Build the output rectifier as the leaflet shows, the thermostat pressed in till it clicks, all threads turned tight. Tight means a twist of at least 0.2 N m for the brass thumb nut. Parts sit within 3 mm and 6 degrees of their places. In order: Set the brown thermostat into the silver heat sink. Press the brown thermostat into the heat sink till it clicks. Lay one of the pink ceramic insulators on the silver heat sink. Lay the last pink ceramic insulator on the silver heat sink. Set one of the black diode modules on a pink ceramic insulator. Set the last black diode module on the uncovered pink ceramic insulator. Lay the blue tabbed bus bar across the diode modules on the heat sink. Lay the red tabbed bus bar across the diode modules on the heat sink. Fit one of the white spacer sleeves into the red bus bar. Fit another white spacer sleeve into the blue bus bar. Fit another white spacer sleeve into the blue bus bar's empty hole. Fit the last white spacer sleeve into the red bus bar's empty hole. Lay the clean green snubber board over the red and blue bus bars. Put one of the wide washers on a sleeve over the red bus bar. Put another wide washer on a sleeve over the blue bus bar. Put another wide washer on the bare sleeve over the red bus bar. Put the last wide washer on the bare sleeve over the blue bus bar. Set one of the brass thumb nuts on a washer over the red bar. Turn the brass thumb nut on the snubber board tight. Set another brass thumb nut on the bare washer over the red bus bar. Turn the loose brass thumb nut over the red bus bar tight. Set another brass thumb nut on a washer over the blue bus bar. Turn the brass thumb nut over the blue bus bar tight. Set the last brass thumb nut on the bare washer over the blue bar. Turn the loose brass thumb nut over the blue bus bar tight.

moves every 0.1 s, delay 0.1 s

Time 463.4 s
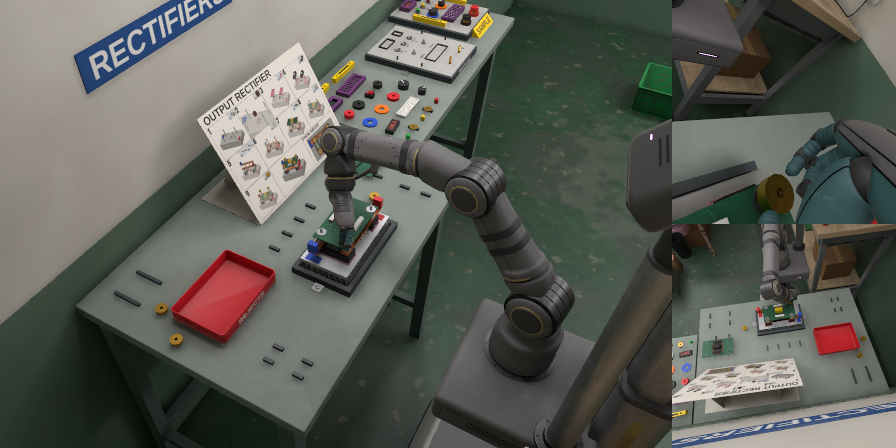C545 R506731467499600502512502401021t514516591i514563591m505536562e561674444

R502501499503433501500
R501500500502452501500
hold
R500500501500492500500
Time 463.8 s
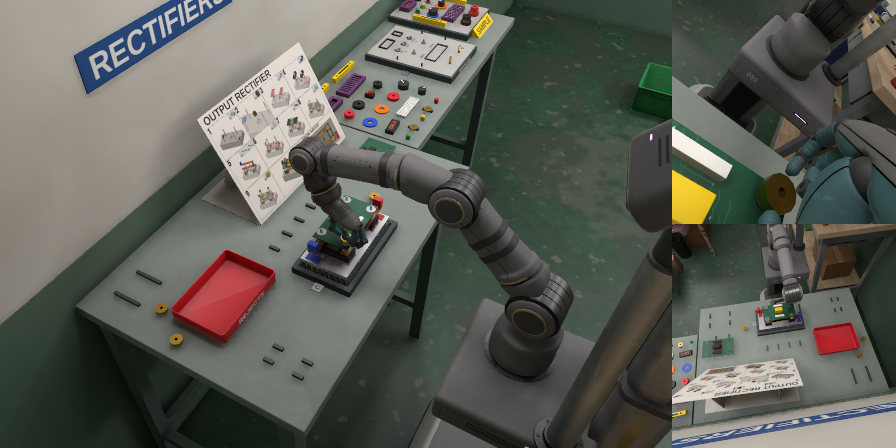C545 R506732466495600504578506438021t514516591i514563591m505536562e555678442

R500500500
hold
Rt500502500i500498500
Rt501505500i501495501
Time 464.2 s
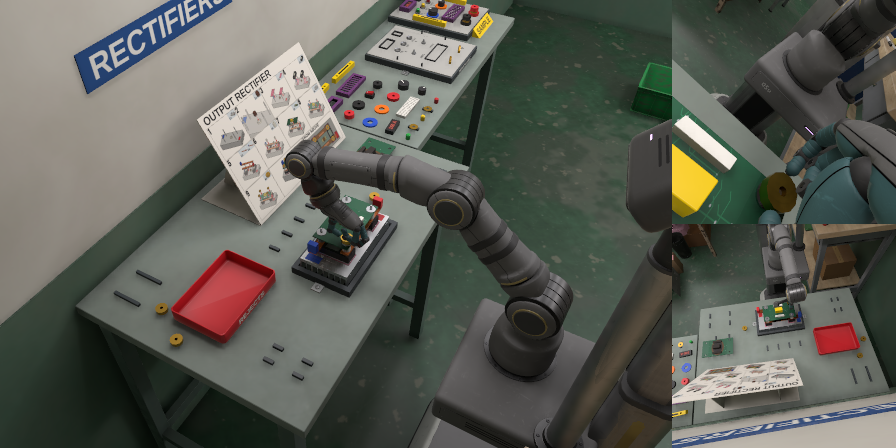C545 R506732466495600503582506444021t514517591i514563591m505536562e554679442

hold
R500500500500501500500i501495500
R500500500500504500500t500501500i500495500
R500501500500512500500t499497500i500495500
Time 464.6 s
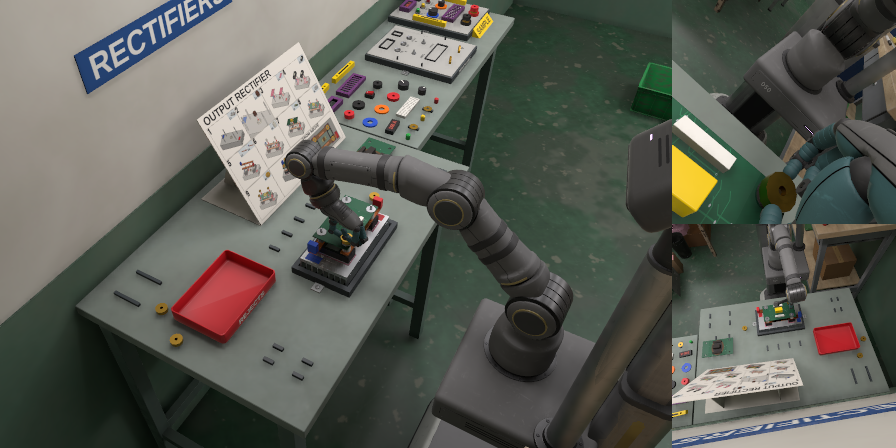C545 R506732466495600504582506443014t514520591i515557592m505536562e554679442

R500500501500523500500t500498500i500499500
R500500501499541499500t500503499i501497498m500500499
R499500501497557498500t500507498i501494497m500500497
R499500502496569498500t501509497i502491496
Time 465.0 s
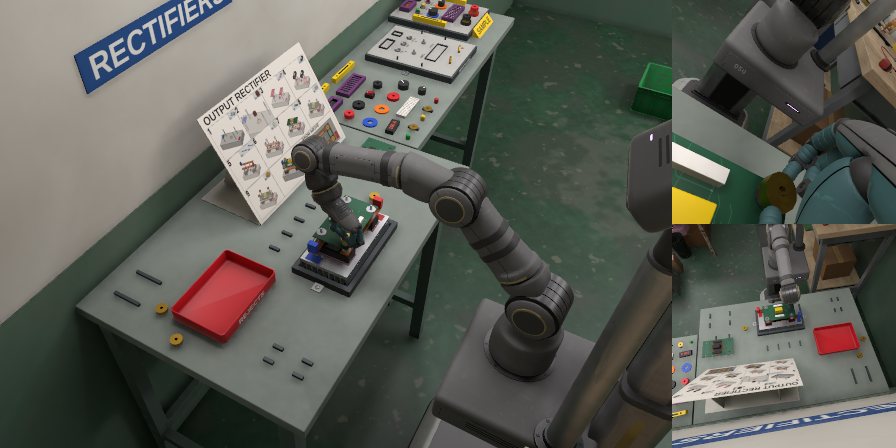C545 R506732466497600505560506420013t514520591i515555592m505536562e555678443

R499499502495573499500i501492496m500500497e528476497
R500499502496574500500t501509497i501490496m500500497
R500499502498574501500i501490496
R501499502499574501500m500500497
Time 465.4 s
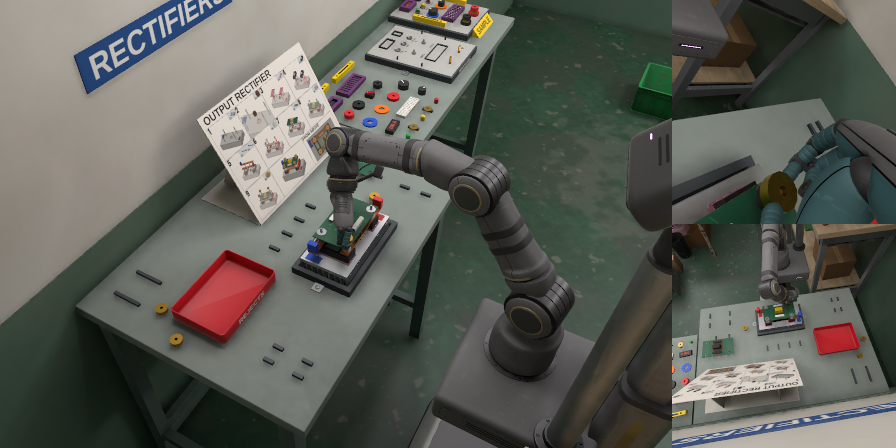C545 R505732467500600501479501402012t514522590i514555592m505536558e564672443

R501499501499574500500
R501500501499574500500
R502500501500573500500i502489495m500500498
R502500501500568500500
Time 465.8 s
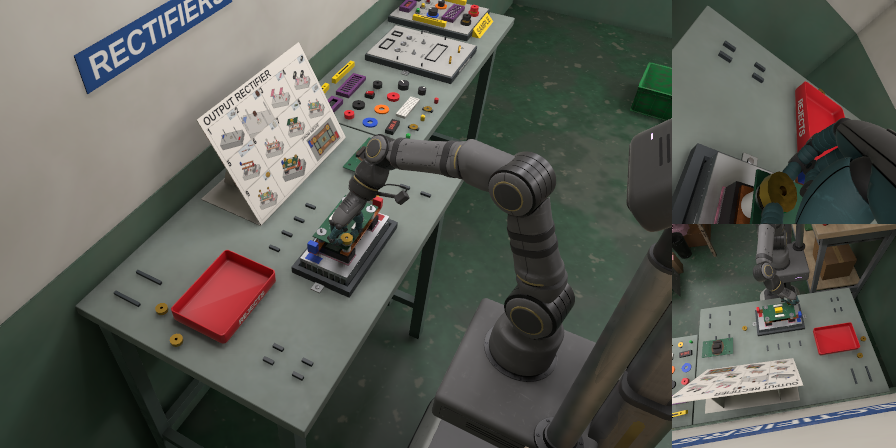C545 R505732467501600500411500454011t514522590i514555592m505536556e578661432

R502500500501562500500
R502500500501556500500m500501498
R502500500501550500500
R501500499500545501500
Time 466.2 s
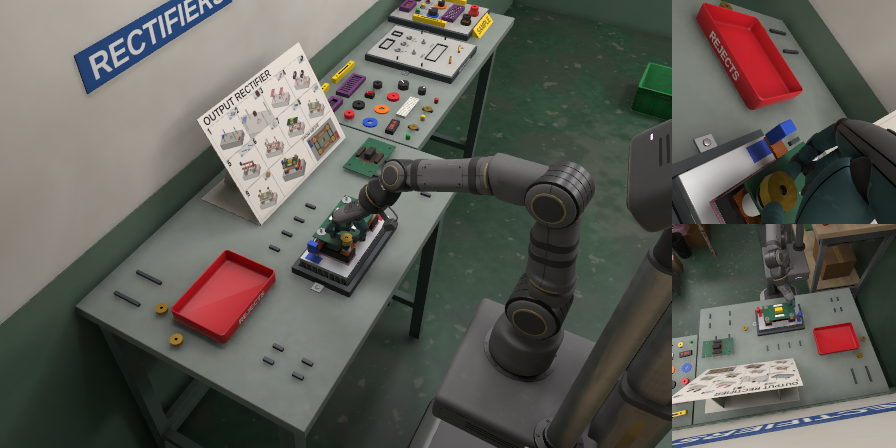C545 R506732468501600499403501525011t514522590i514556592m505537553e589657421

R501500499500542501500
R501500499500543500500
R501500499501545499500
R500500499501547500500
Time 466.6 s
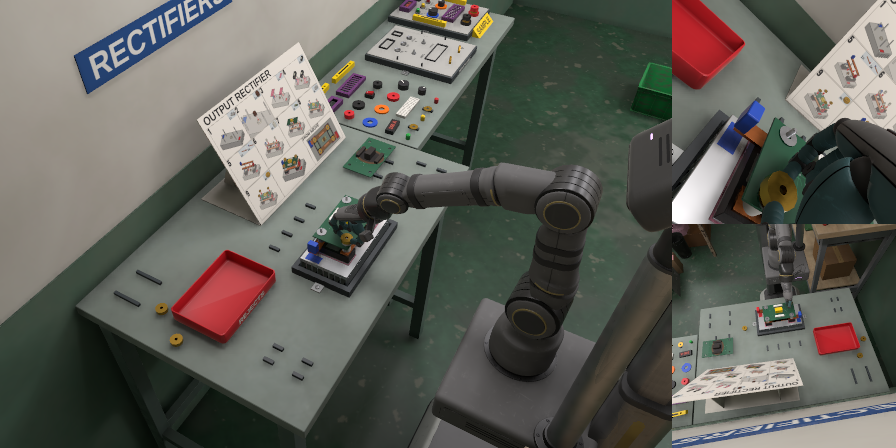C545 R506732467500600498429501570012t514523590i514556592m505537553e592656418

R500500499502553500500
R500500499501562500500
R500500499501569499500
R500500499501573499500
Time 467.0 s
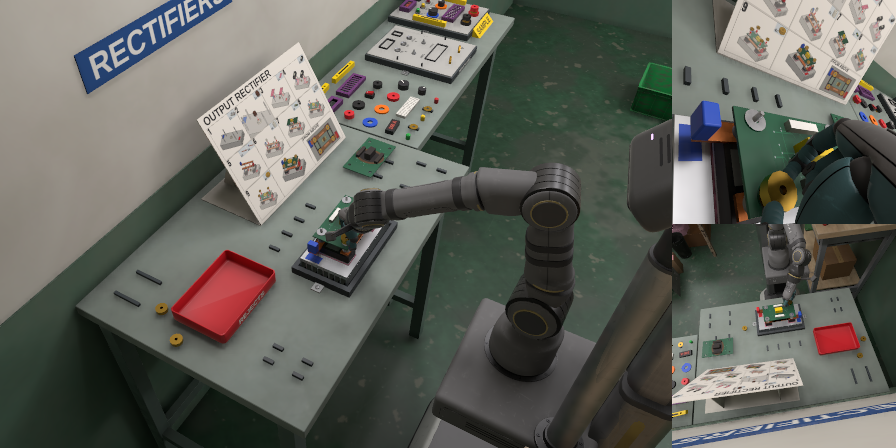C545 R507732467499600498486501599012t514522590i514556592m505537553e585657420

R500500499501574499500
R500500499501574499500
R499500499500574500500
R499500499499574502500
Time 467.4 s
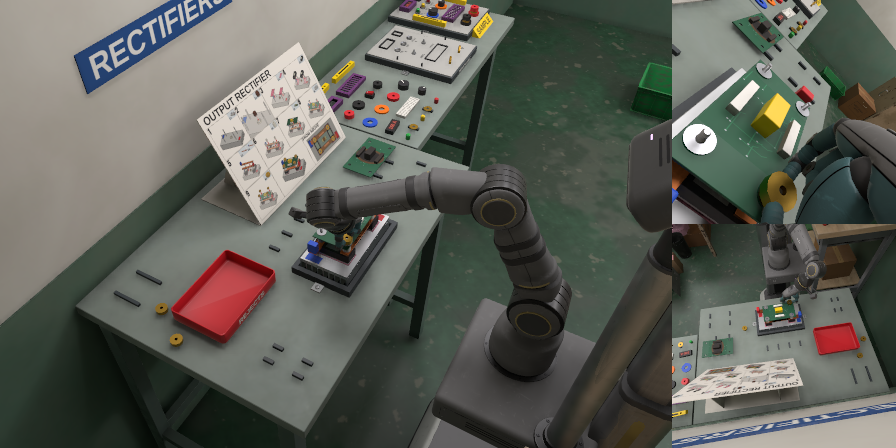C545 R507732467499600499559501581012t514522590i514555592m505537553e568664428

R499500500498574503500
R499500500498573504500
R499500500499556503500
R500500500500532502500
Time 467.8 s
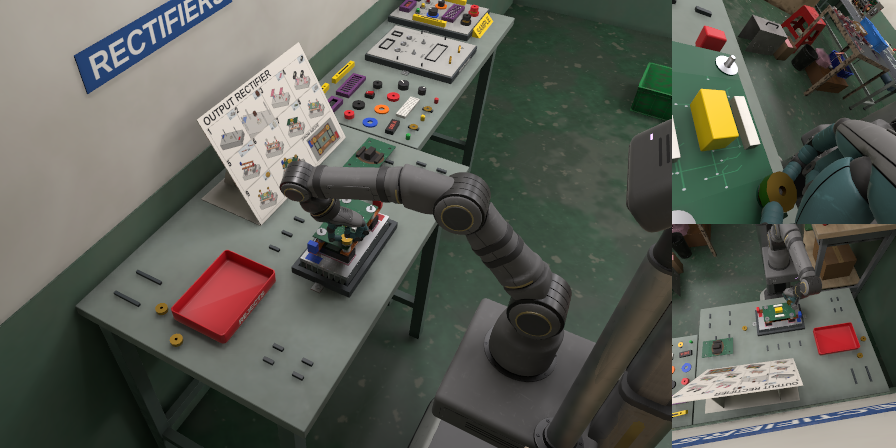C545 R506732466495600501600505496012t514522591i514555592m505537553e555674435

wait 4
R500500501
Rt500505498i502493497
R500500501500498500500t500501499i500498499
R500500501500493500500t500499500i500501500
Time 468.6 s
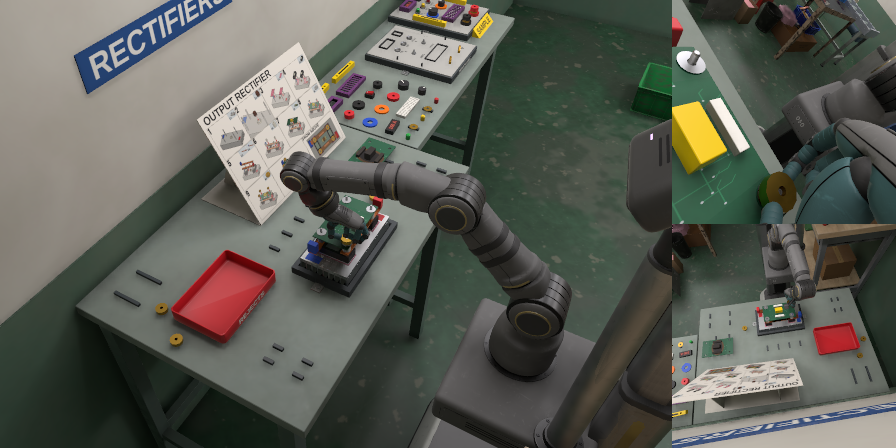C545 R506732466494600502598506479012t514522591i514555592m505537553e554676437

R500500502500481499500t500498500
R501499501500466498500t500497500i500502500
R501498501500449496500t499497500i499503500
R501497501501438495500t499495500i499507500m500499502
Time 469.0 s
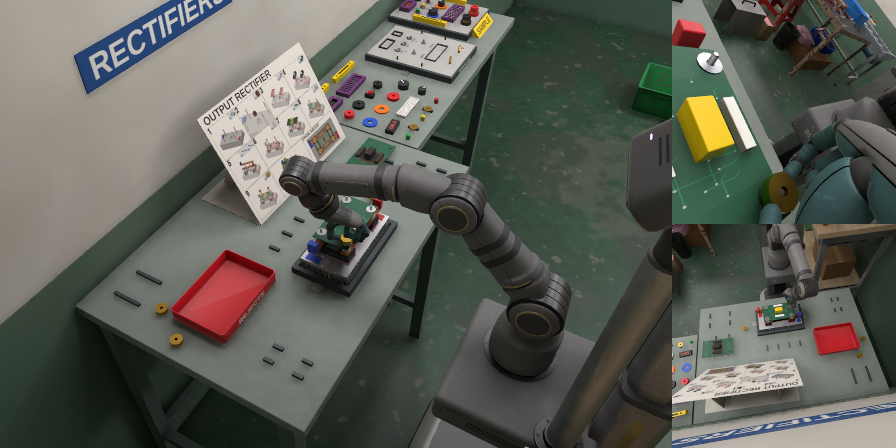C545 R506732467495600501600505497015t514520591i514557592m505537553e554675435

R500497501501431496500t499497500i499505500m500500505
R500498501501429498500i500503499m500500506
R500499502501428499500m500500505
R501499502501428500500m500500505
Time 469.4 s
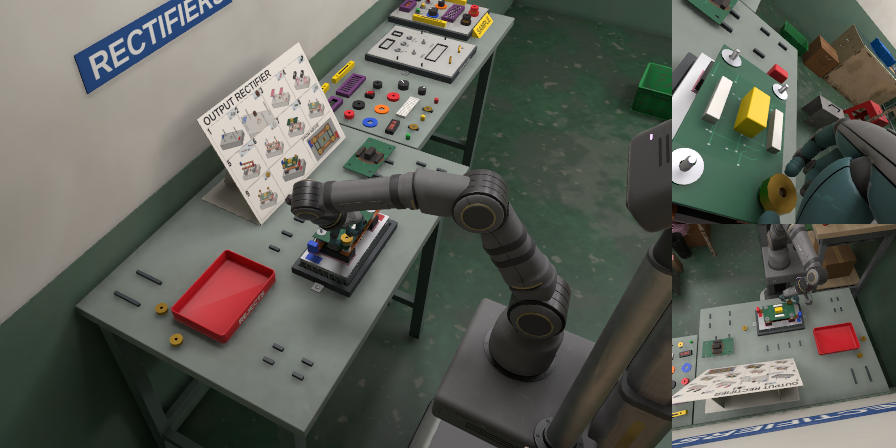C545 R506732467499600499574501568021t514516591i513563592m505537557e563666428

R501499501500427500500
R501500501500428500500m500500503
R500500501500430500500
R499500501500434500500
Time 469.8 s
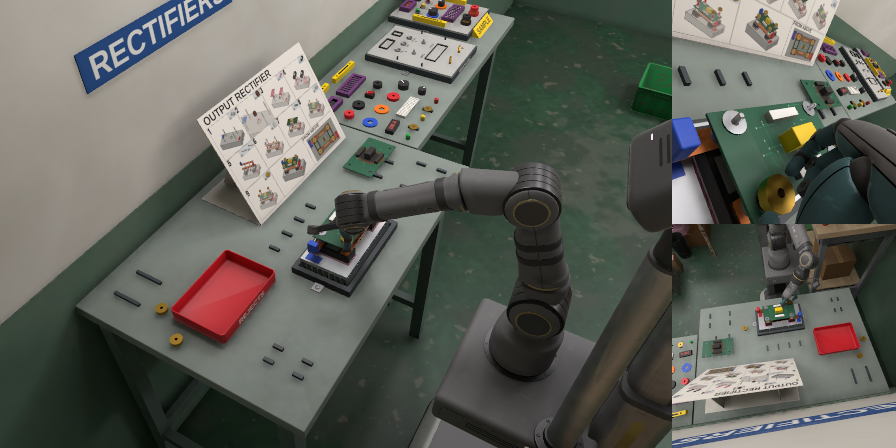C545 R507732467500600499497501600021t513516591i514562591m505537562e581658422

R499500501500442500500
R498499501500450501500
R499499502500455501500
R499499502500457501500
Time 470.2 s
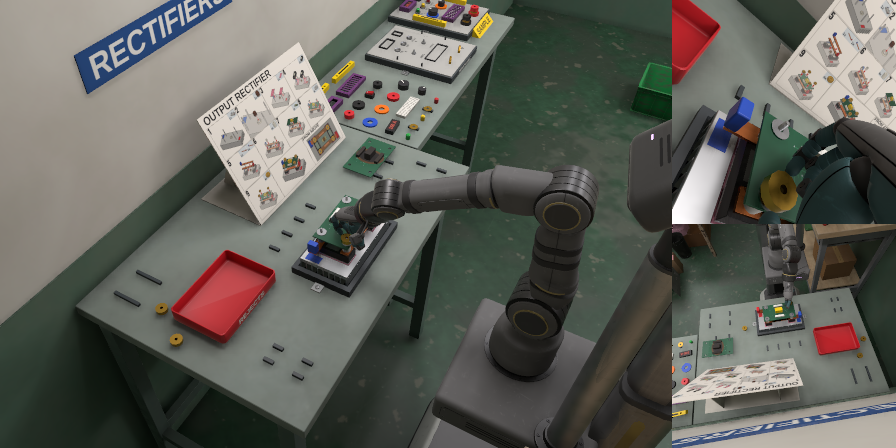C545 R506732467501600499432501573021t513516591i514562591m505537562e591656418

R499499502501456501500
R498499501501456501500
R498499500500452501500
R497499500500443500500
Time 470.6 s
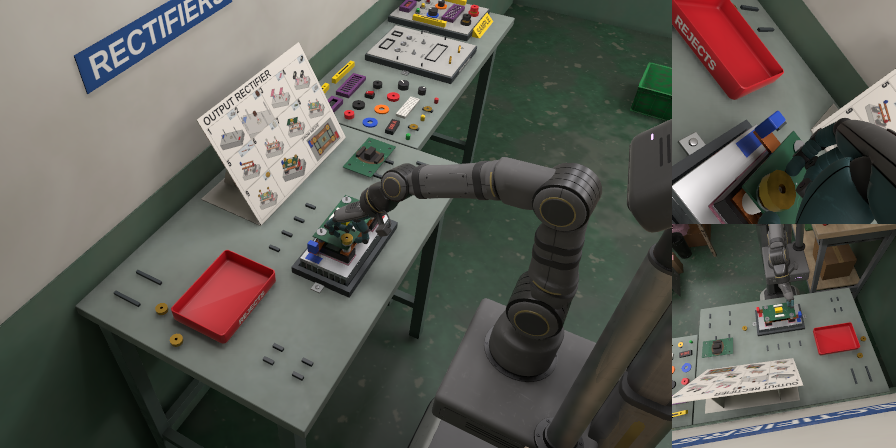C545 R506732467501600500405501530021t513516591i514562591m505537562e591656420

R497499500500434501500
R497500500500429501500
R499500500499428501500
R500500499499427500500e459526541
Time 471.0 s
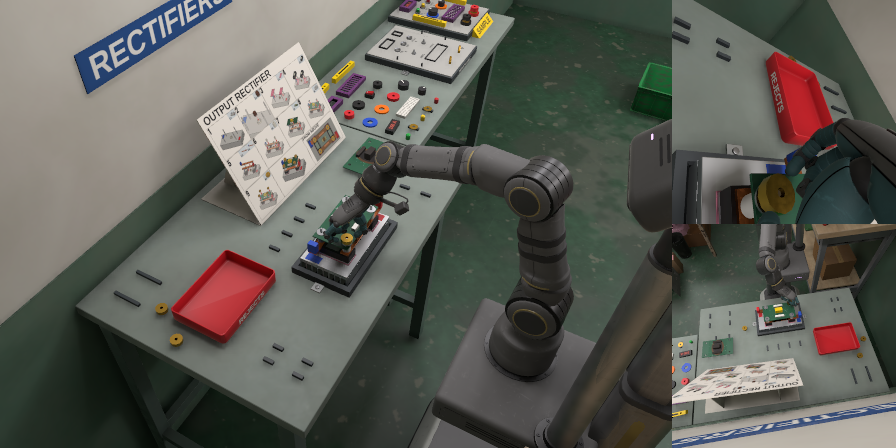C545 R506731467501600501408501460021t513516591i514562591m505537562e581659428

R501500499499427500500
R501500499500428500500
R501500499501428500500
R501501499503428500500
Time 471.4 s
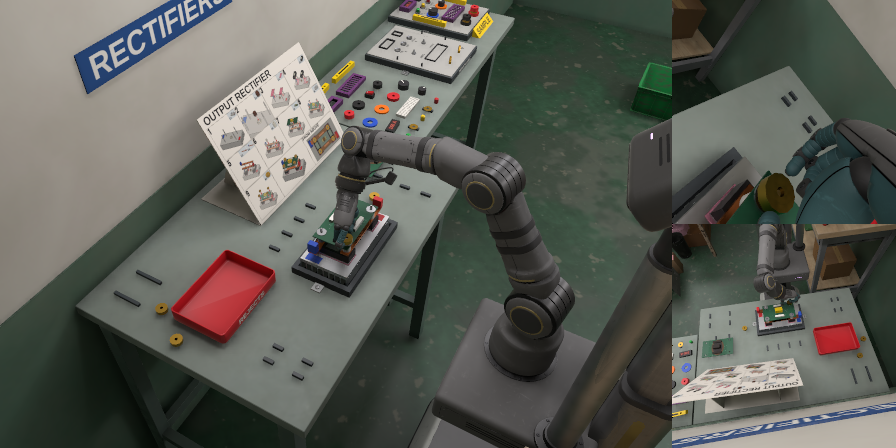C545 R505732467500600501471501404021t513516591i514562591m505537562e567669441

R501501499504428501500
R501501500504429501500
R501501500503438501500
R500500500502459501500
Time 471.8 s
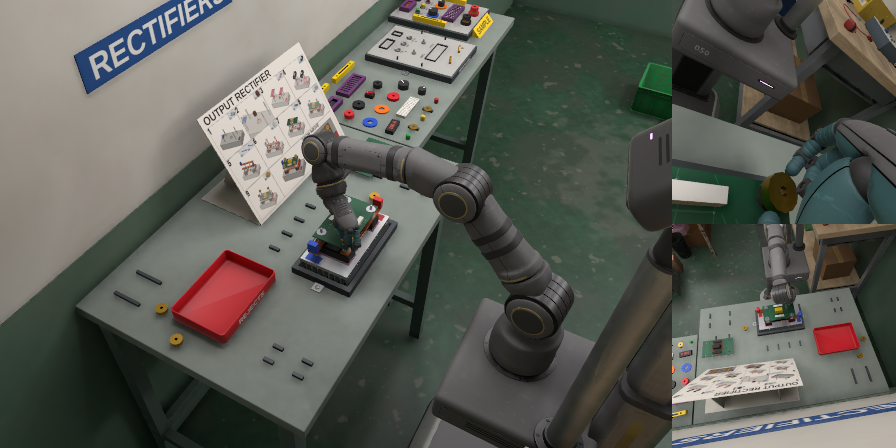C545 R506732467497600504553505415021t513516591i514562591m505537562e557677444

hold
hold
R501500500
hold
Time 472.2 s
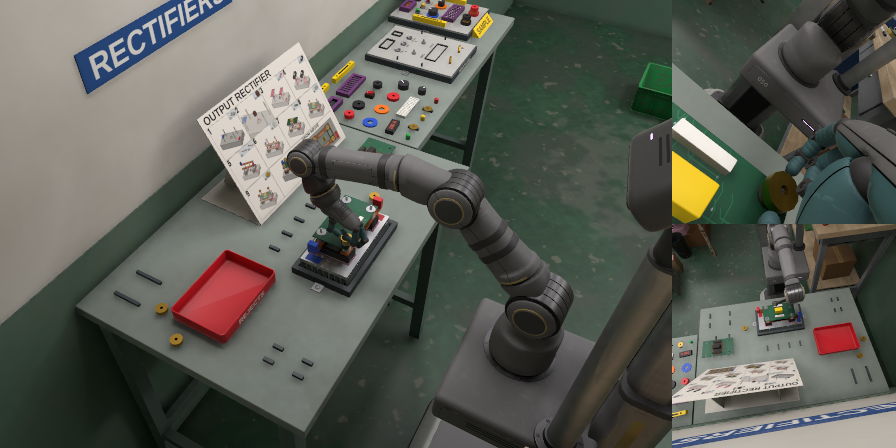C545 R506732467494600504579507440021t513516591i514562591m505537562e554678442

hold
hold
Rt501505499i500496500
hold
R500499500500501500500i501495500
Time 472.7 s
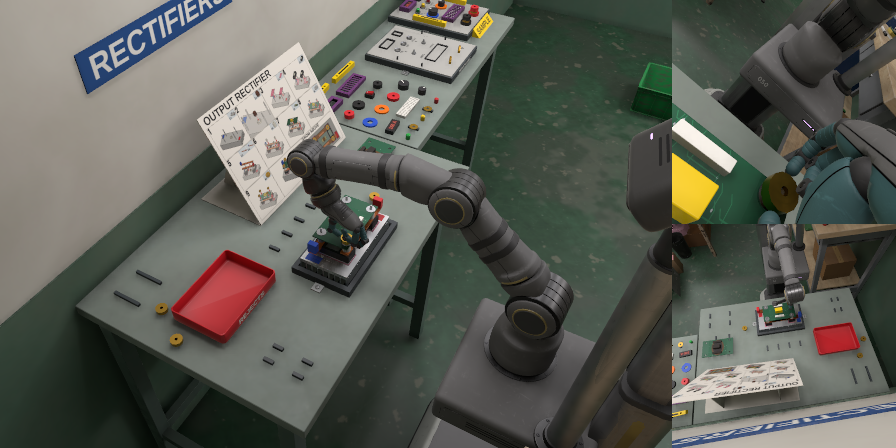C545 R506732467494600504579507439020t514517591i514562591m505537562e555678442

R500499500500504500500t500503500i500495500
R500499500500512500500t500497500i501495500
R500500500499523499500i500495500
R499500501498541499500t500505498i501494497m500500499
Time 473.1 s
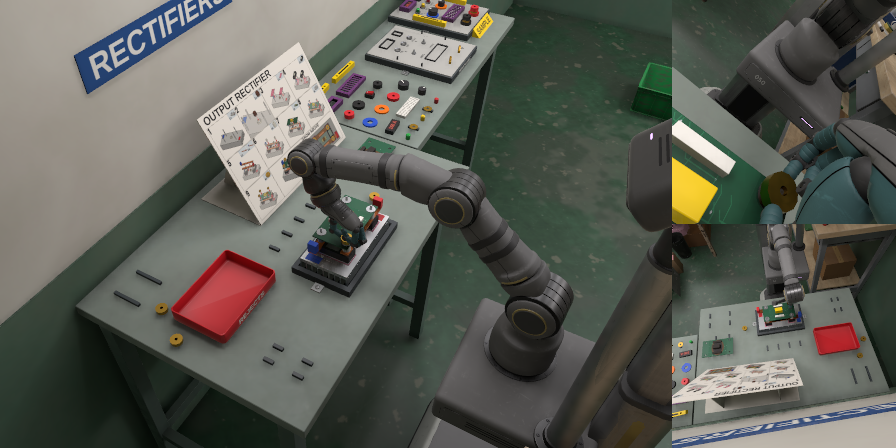C545 R506732467495600504576507436014t514520590i514556592m505537562e555678443

R499500501496557498500t501514496i502488494m500500497e513493506
R499500502495568498500t502520493i504484490
R499499502495573499500m500500497
R499499502496574500500t502519492i504481489m500500497
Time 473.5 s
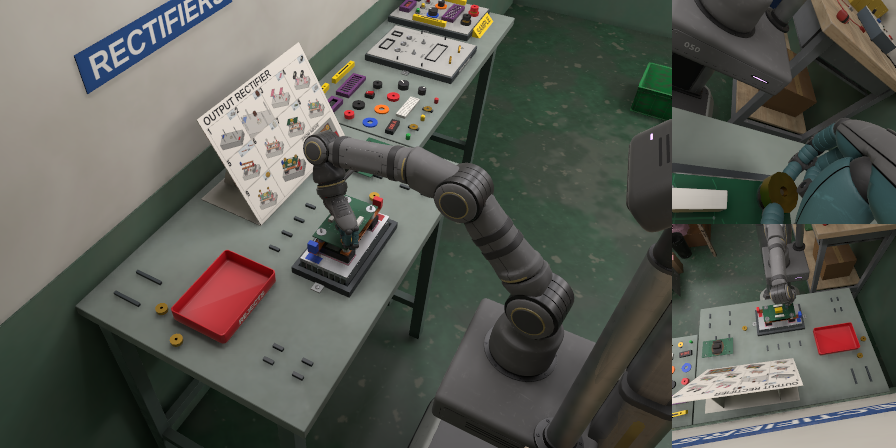C545 R506732467499600503529503404012t514521590i514555591m505537560e559676444

R500499502498574500500
R500500501498574500500m500500497
R500500501499574500500
R501500501499574500500
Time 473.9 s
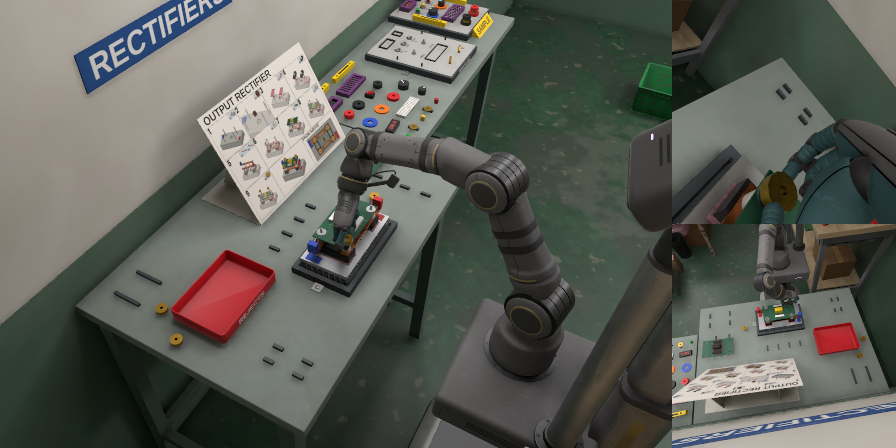C545 R505732467500600501454501411011t514522590i515555592m505537557e571665438

R501500501500572500500m500500498
R501500501500566501500
R501500501500559500500
R501501500500553500500i504480487m500501498
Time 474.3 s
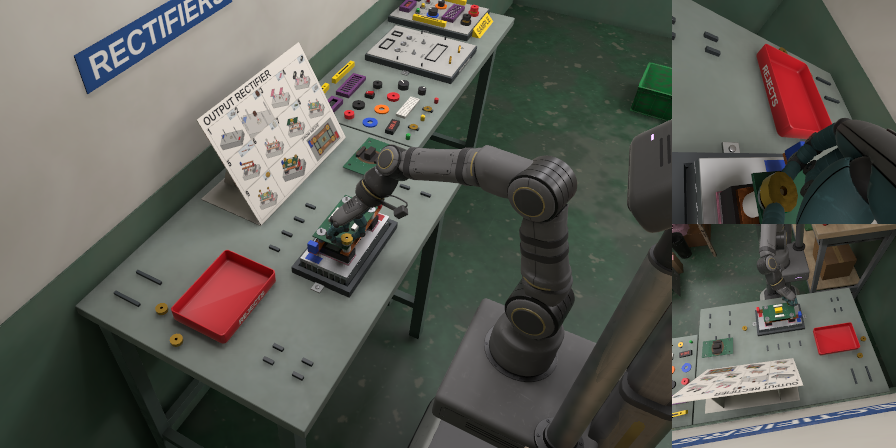C545 R506732467501600500402501478011t513522590i515555592m505537555e585658425

R501501500500548500500
R501500500501544500500
R501500500501541500500
R501501500501542500500
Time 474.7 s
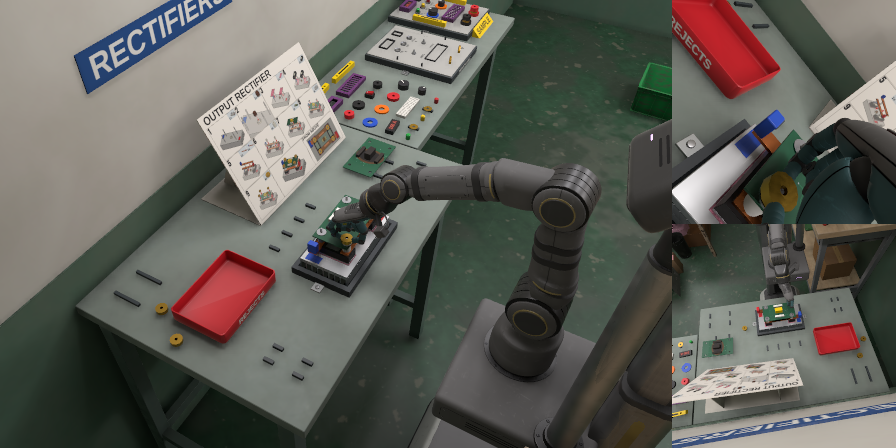C545 R506732467500600499408501540012t514523590i514555592m505538553e592656419

R501501500501545500500
R500500500501549500500
R500500500501556500500
R500500500501563500500
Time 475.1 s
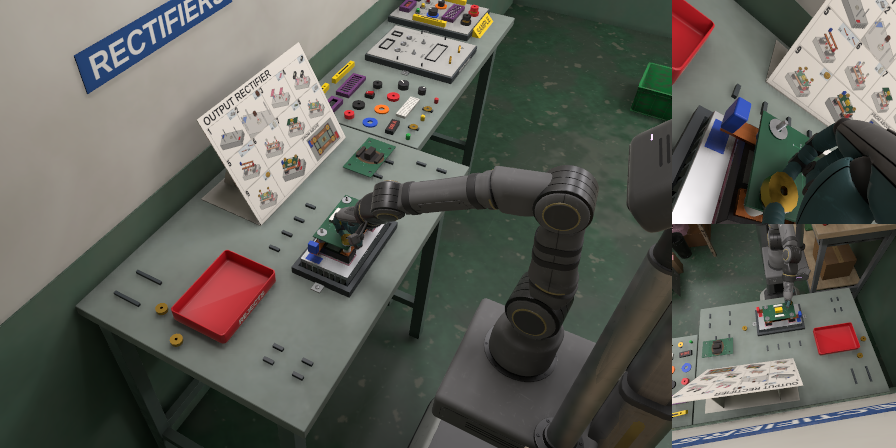C545 R506732467500600499440501580012t513522590i514555592m505538553e590656418

R500499500502565500500
R500499500502563499500
R500499500501556499500
R500499500501550499500
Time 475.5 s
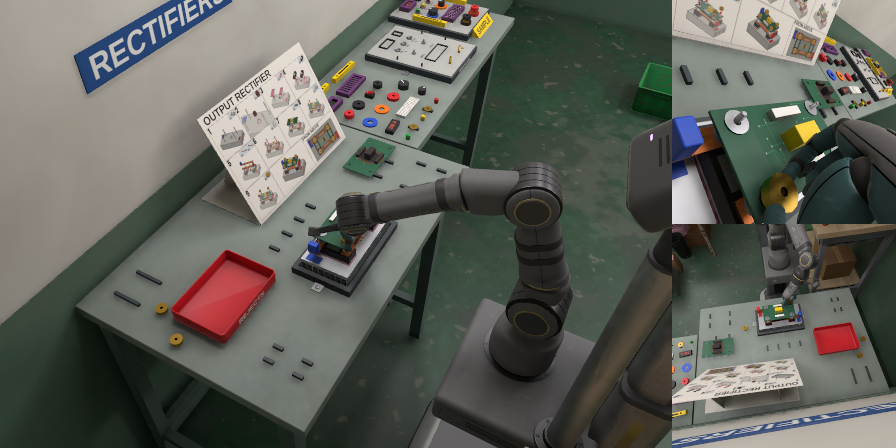C545 R507732467499600500516500599012t512523591i514555592m505538553e578659424

R500499500500544500500
R500499500500541500500
R500499500500540500500
R500500500500539500500t506518491
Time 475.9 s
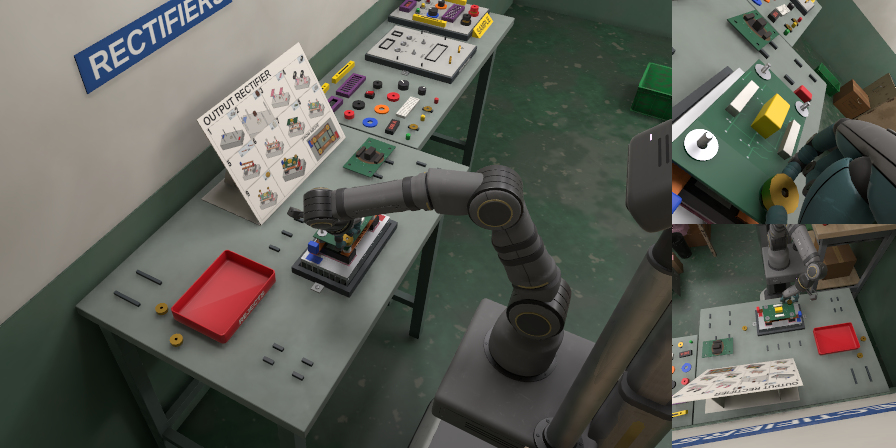C545 R506732467500600500566500575012t511523591i514555593m505538553e565665428

R500500500499539501500
R500500500499538502500
R500500500499533502500
R500500500499525502500
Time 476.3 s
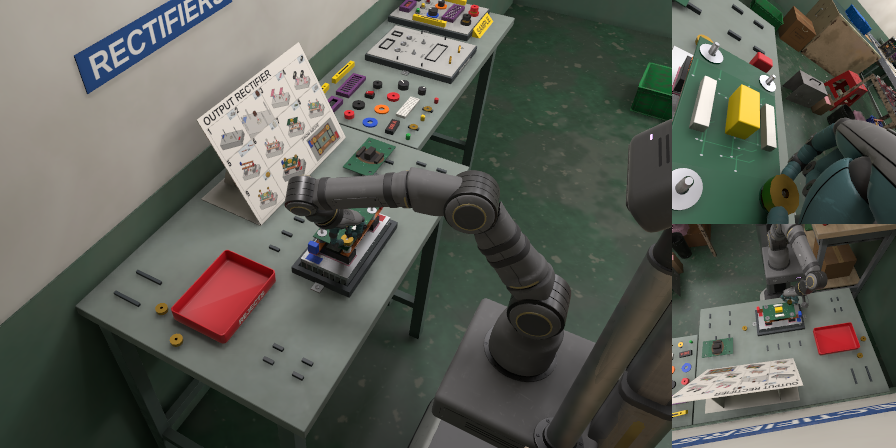C545 R506732467499600500590501543012t510523591i515555593m505538553e558671432

R500500499499518502500t510519490i504481487
R500500500500499500500
hold
hold
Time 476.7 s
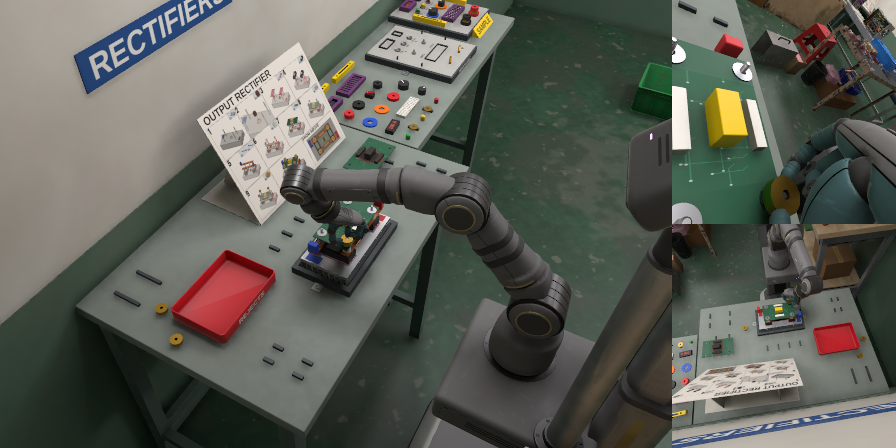C545 R506732467497600499598503517012t508523591i515555592m505538553e555673434

hold
hold
Rt509517492i503483490
R501499500t504507498i501492497
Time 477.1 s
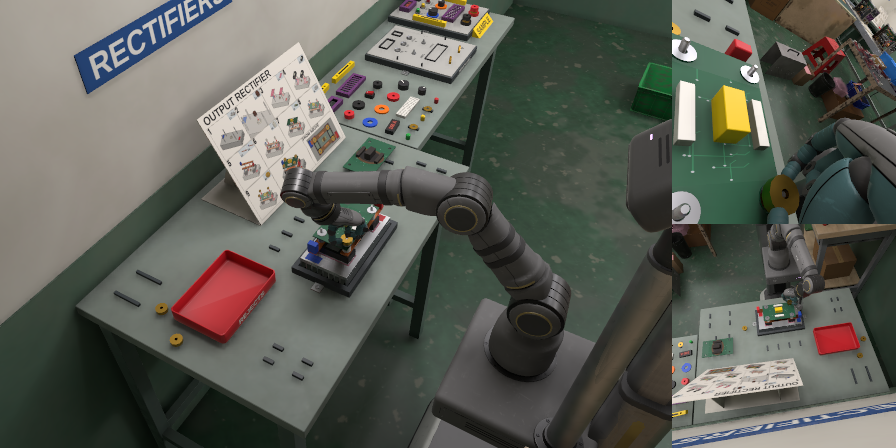C545 R506732467497600500597502524012t509522591i515555592m505538553e556673433

Rt499500500i499500500
Rt499499500i499501500
Rt499498500i499502500
Rt500497500i500503500
Rt499495500i499506499
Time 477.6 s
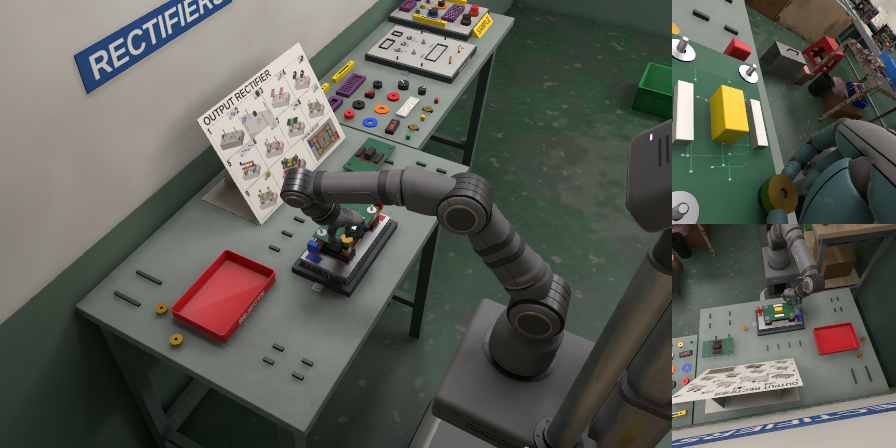C545 R506732467498600500597502524013t509521591i515556593m505538553e556673433

Rt502492500i499508499m500499504
Rt503495499i499506499m500500505
Rt504498499m500500505
R500498501500499500500m500500505
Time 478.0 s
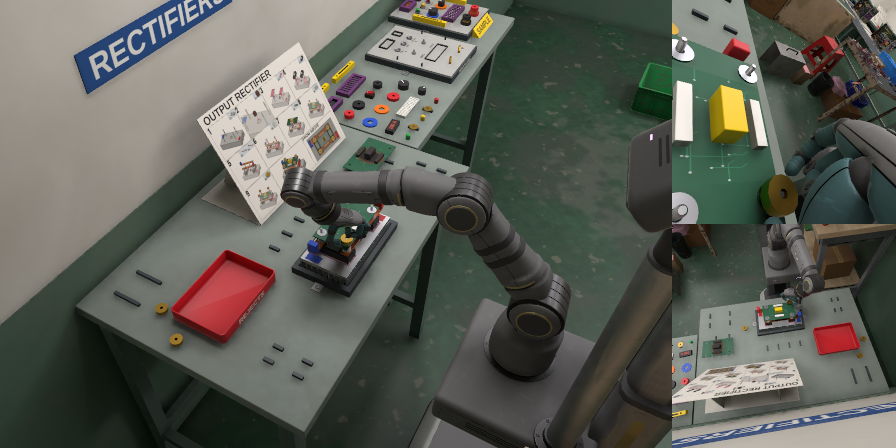C545 R506732467498600500597502523023t509515591i514563592m505537554e556673433

R502488506500493500500m500500504
R504475513500485500500t501500500m500499504
R509473528500470500500
R514479542500456500500
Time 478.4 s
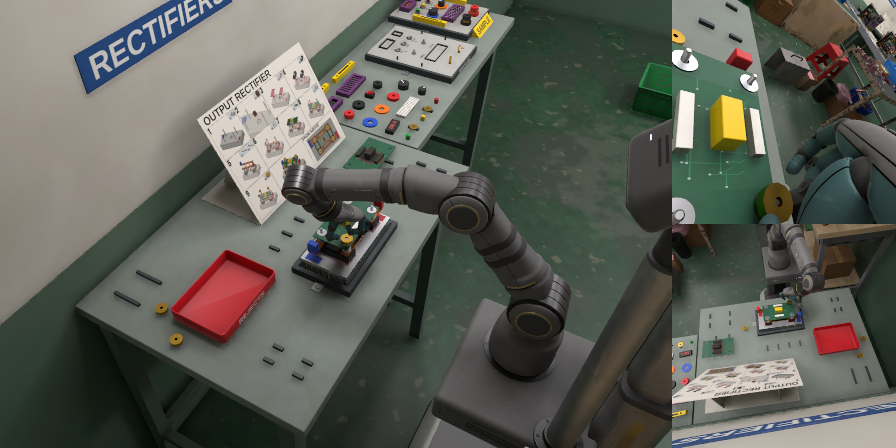C545 R507729468498600499595503530024t513514590i514565591m505537561e557672433

R518490553501445499500
R519497556501440499500
R519503557501439499500
R519507557501439500500
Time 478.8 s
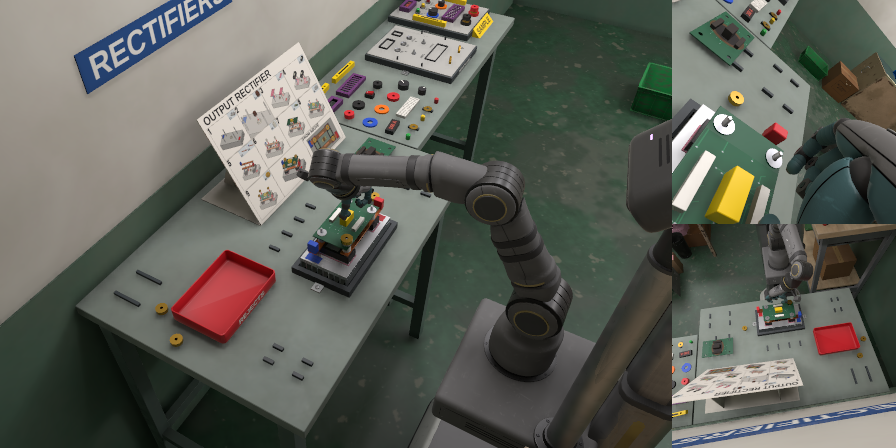C545 R512724484499600498564502577024t513514590i514565591m505536562e569664431

R519511557501439500500
R519515556501439501500
R518519553501442501500
R517521550501447501500
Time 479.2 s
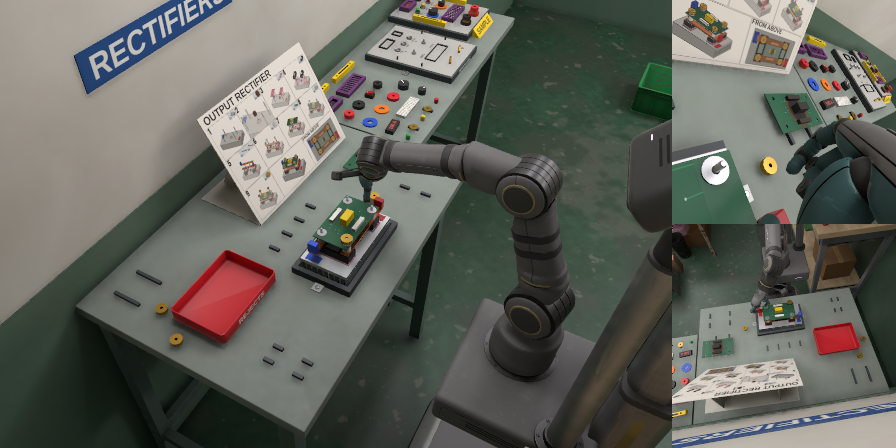C545 R519727503501600497497503600024t513514590i514565591m505536562e581660430

R515524548502451502500
R515533547502452502500e518518554
R514541545501453502500e526528566
R512543535501461503500
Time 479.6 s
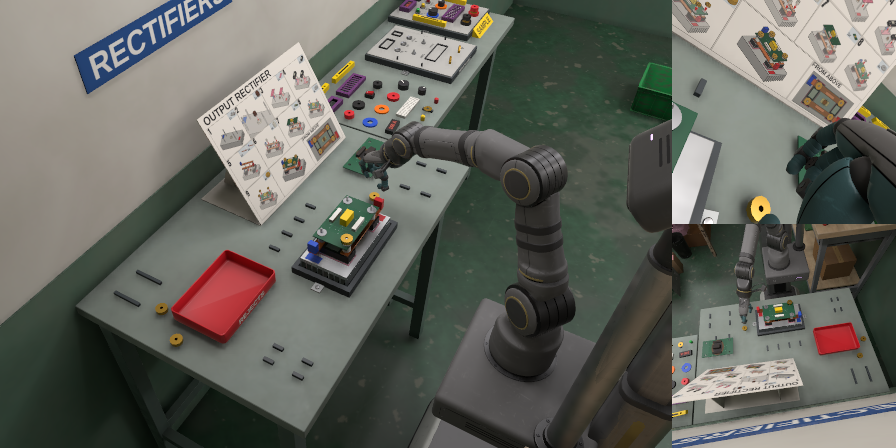C545 R524736519502600499439502579024t513514590i514565591m505536562e585662441

R507540523500471503500
R503528511500484502500
hold
hold
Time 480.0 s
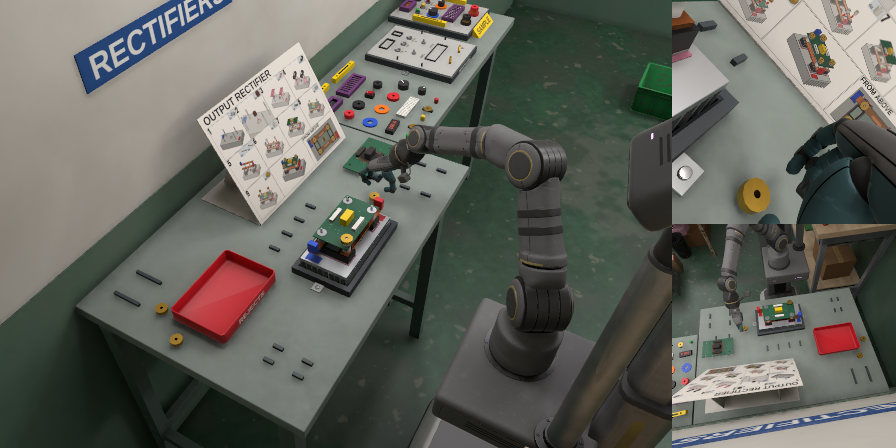C545 R528750528500600500414501551024t513514590i514565591m505536562e593672459

hold
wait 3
R499501500
hold
hold
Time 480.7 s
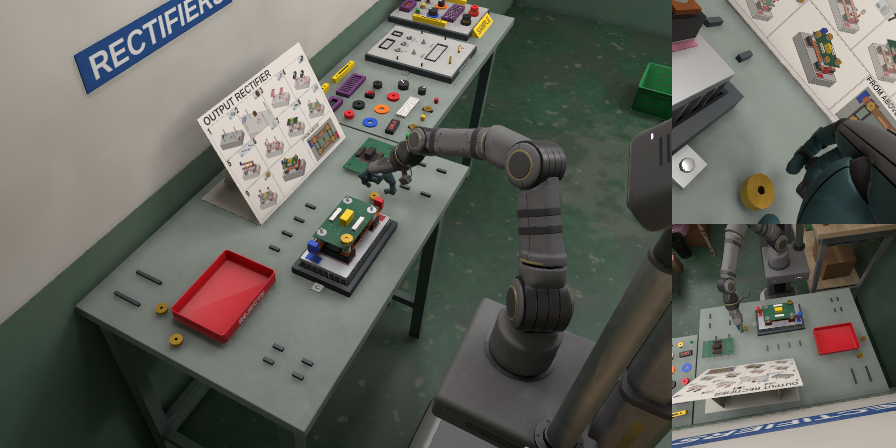C545 R527751529500600500413500550024t513514590i514565591m505536562e593673460

hold
R497505499
R495511498501499500500
R495516498
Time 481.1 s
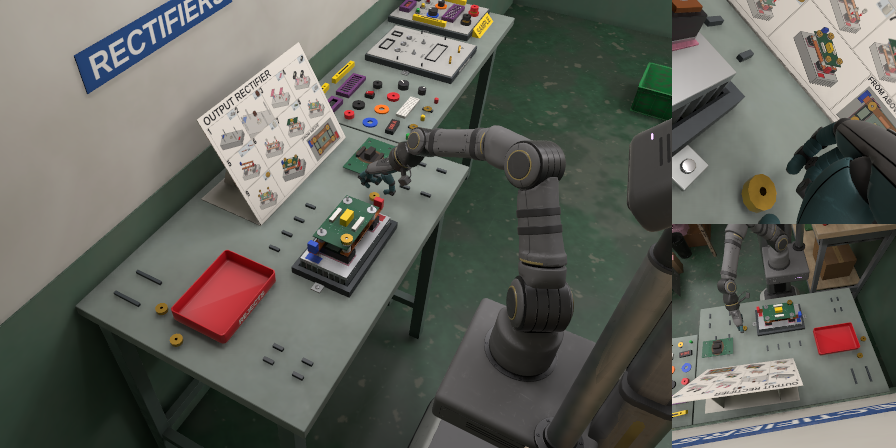C545 R527752529500600500413500550024t513514590i514565591m505536562e593673460

R497517499
R498512500
hold
hold
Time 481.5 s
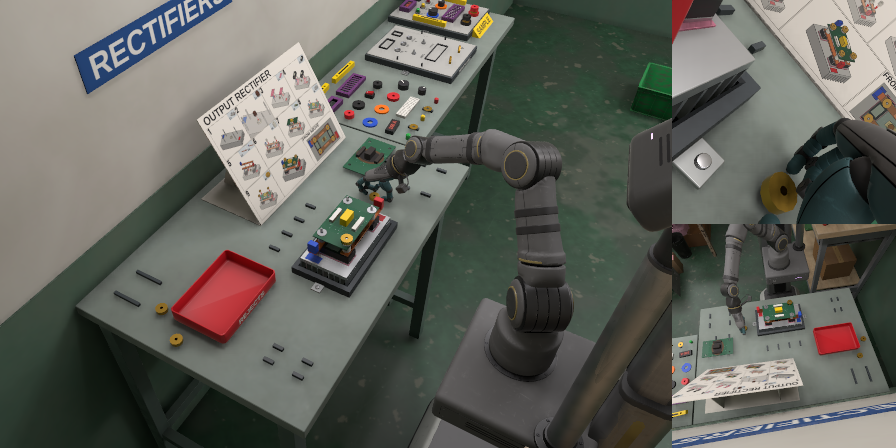C545 R526757528500600501413500549024t513514590i514565591m505536562e592675462

R500500500
hold
Rt501502500i500497500
Rt501504500i500495500
Rt501504500
Ri501495500
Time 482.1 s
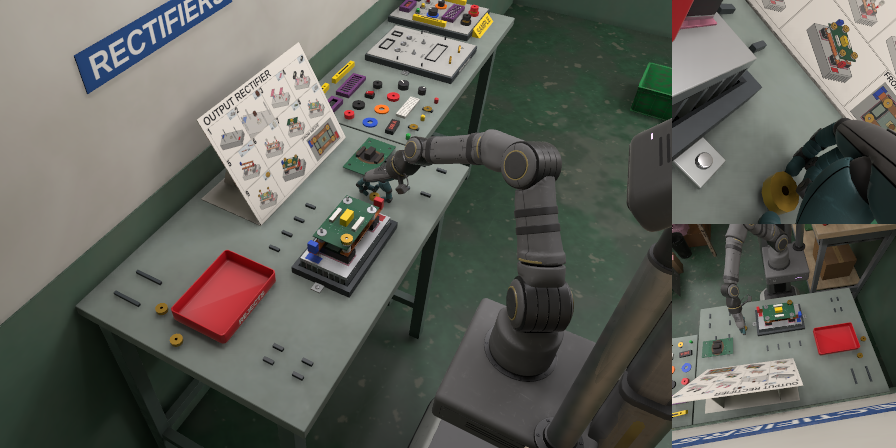C545 R526757528500600501413500549020t514516590i514561591m505536562e592675462

Rt500502500i500495500
Ri501495500
Rt500503500i500495500
Rt500503500i500499500
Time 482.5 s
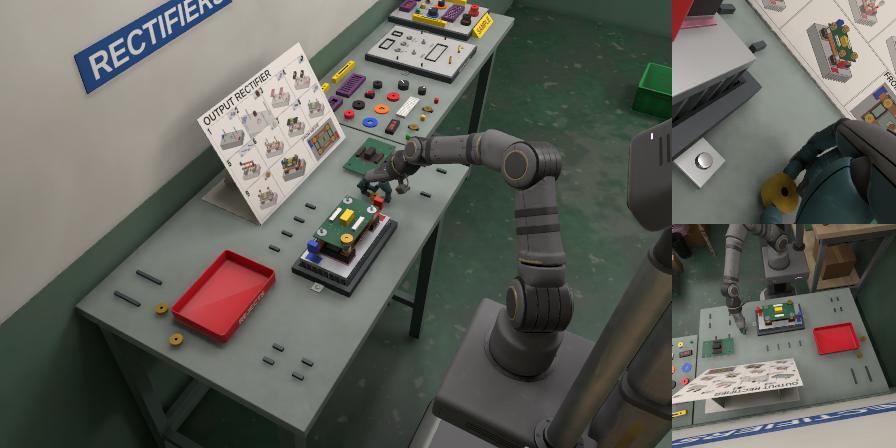C545 R526757528500600501413500549015t514519590i514556592m505536562e592675462

Rt500501499i500498499
Rt501503499i501496498m500500498
Rt501506498i502492497m500500497
Ri501493497
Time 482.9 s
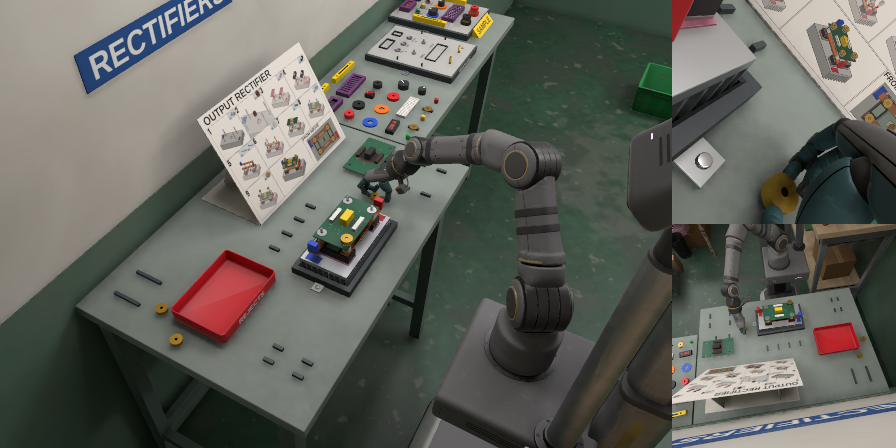C545 R526757528500600501413500549013t514520590i515555591m505536561e592675462

R499497501500498500500t500508498i501492497m500500497
R494481505500490500500m500500497
R487462509499480500500
R478444506499468500500t501507497m500500497
